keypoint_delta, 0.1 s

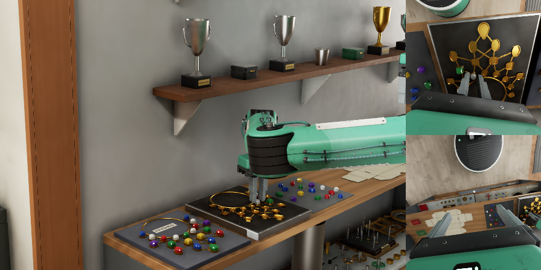R 587 359 1701, 0 100 0, -71 0 -71, 110. L 162 628 1606, 0 100 0, -87 0 -50, 19. Camera 671, 1 27 96, 100 -2 0

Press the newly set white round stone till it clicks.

R500500500500500500500500500 L500493500
